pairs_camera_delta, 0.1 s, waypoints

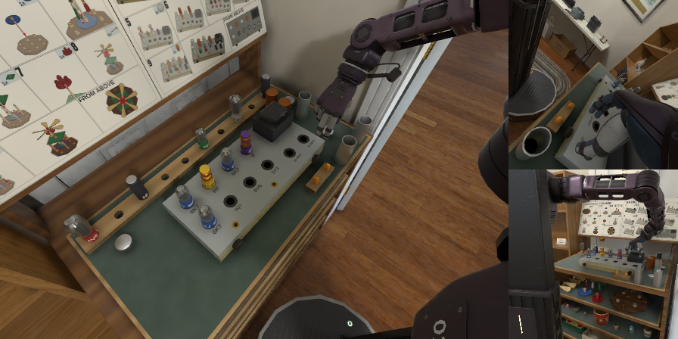R 188 -104 638, -1 57 82, -64 63 -44, 50, tips 13 8 105, 20 71 105, 5 71 106, -8 33 55, -18 33 50. Base. Camera 614, -1 -56 -83

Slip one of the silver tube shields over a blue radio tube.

position x=+52 y=+12 z=+19 rotation rx=-0.3 ry=-4.0 rz=-7.2 grip=+1 thumb thumb_x=+0 thumb_y=-1 thumb_z=+0 index index_x=+0 index_y=+1 index_z=+0 middle middle_x=+0 middle_y=+0 middle_z=+0 ring ring_x=+0 ring_y=+0 ring_z=+0 little little_x=+0 little_y=+0 little_z=+0 | base forward=+0 left=+0 turn_left=+0.0
